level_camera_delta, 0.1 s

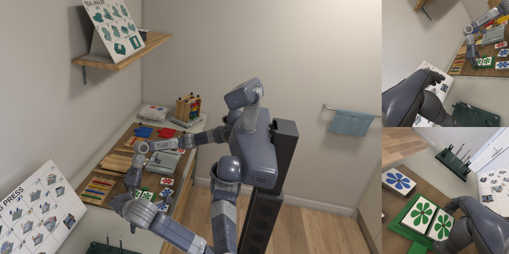R -191 992 1055, 0 100 -1, -22 -1 -97, 67, tips 15 5 124, 24 86 125, 6 86 125, -10 43 56, -22 42 50. L -155 747 684, -14 97 22, 53 26 -81, 96, tips 15 12 123, 21 -106 124, 4 -106 125, -13 -107 122, -28 -104 102. Base. Camera 1024, 5 48 88, 100 -9 0

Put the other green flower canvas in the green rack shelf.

R500500500500500500504t500498500i500503500m500503500r500500500l500500500 L500500500500500500500
